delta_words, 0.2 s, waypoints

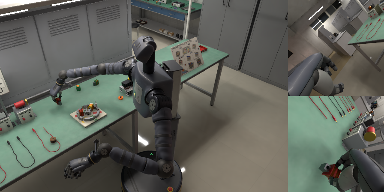R -690 1144 1512, -10 97 23, -64 12 -76, 13, tips 16 26 124, 15 66 125, 7 44 66, -9 40 59, -21 40 53. L -356 1025 712, -39 88 -25, 86 45 25, 23, tips 15 -20 124, 15 -73 125, 6 -43 74, -10 -40 66, -22 -39 59. Base. Camera 1997, 0 59 81, 100 -1 0

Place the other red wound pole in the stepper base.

R right 40 up 18 away 6 tipnear 3 ccw 7 tipleft 9 close 13t505541482i508461480m500500498r500501499l500501499 L right 1 up 1 away 1 tipaway 0 open 1t499501500m500500500r500500500l501500499 B500500500
